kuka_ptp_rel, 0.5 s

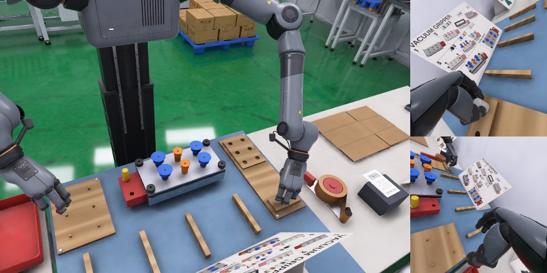R joints 7 100 -53 125 51 -11 22, 425 -336 193, 0 1 -100, 82 57 0, 57, tips 17 10 123, 27 83 125, 6 83 125, -13 41 66. L joints 54 59 -91 73 116 -15 -39, 598 306 68, 0 0 -100, -76 65 0, 15, tips 16 -30 123, 25 -60 124, 6 -63 124, -13 -40 63. Torso joints 859. Base. Camera 937 -230 821, -62 39 -68, 46 88 9

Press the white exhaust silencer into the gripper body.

R: PTP_REL {A1 0.05, A2 0.10, A3 -0.08, A4 0.01, A5 0.12, A6 0.11, A7 -0.08}
R: GRIP(57.0)
L: PTP_REL {A1 14.89, A2 9.34, A3 -14.78, A4 16.62, A5 -8.98, A6 4.50, A7 18.30}
L: GRIP(0.6)
L: SET_thumb({thumb_x 1.2, thumb_y -5.4, thumb_z -4.2})
L: SET_index({index_x -1.0, index_y 2.5, index_z -1.5})
L: SET_middle({middle_x 0.0, middle_y 2.4, middle_z -0.8})
L: SET_ring({ring_x -0.1, ring_y 0.0, ring_z -2.9})
